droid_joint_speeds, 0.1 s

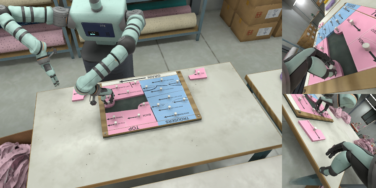R joints 120 90 -108 132 -122 44 -146, 488 -194 52, 0 1 -100, 83 56 1, 38, tips 12 14 104, 20 65 105, 6 65 105. L joints 116 27 -106 54 -122 142 -62, 589 128 28, 0 2 -100, 63 -78 -1, 12, tips 13 -24 105, 20 -49 106, 6 -50 105. Torso joints 125. Base. Camera 1336 383 990, -64 -7 -76, -9 100 -1

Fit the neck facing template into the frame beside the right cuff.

[0.00, -0.01, 0.00, -0.01, 0.01, 0.00, 0.00, 0.53, 0.000, 0.000, 0.000, 0.000, 0.000, 0.000, 0.000, 0.000, 0.000, 0.12, 0.04, -0.07, 0.00, 0.05, 0.09, -0.13, 0.59, -0.001, 0.043, -0.005, -0.001, -0.043, -0.005, 0.000, -0.048, 0.000, 0.000, 0.000, 0.000, 0.00]
